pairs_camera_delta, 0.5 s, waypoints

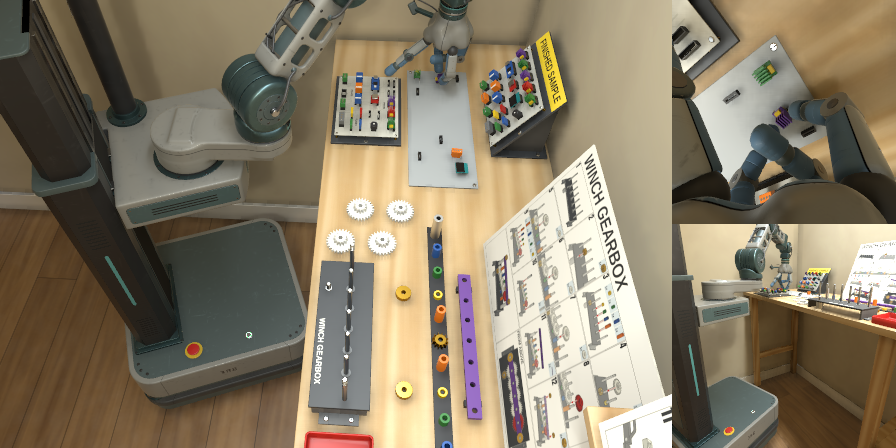R 249 -358 1368, 0 59 80, 99 -11 8, 84, tips 0 -126 136, 21 0 157, 0 -23 110, -20 0 157. Base. Camera 1725, -1 -59 -81

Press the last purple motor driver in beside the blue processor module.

position x=+1 y=+2 z=+2 rotation rx=+0.1 ry=+0.1 rz=+0.0 thumb thumb_x=+0 thumb_y=+0 thumb_z=+0 index index_x=-15 index_y=+0 index_z=-7 middle middle_x=+0 middle_y=+0 middle_z=+0 ring ring_x=+15 ring_y=+0 ring_z=-7 | base forward=+0 left=+0 turn_left=+0.0
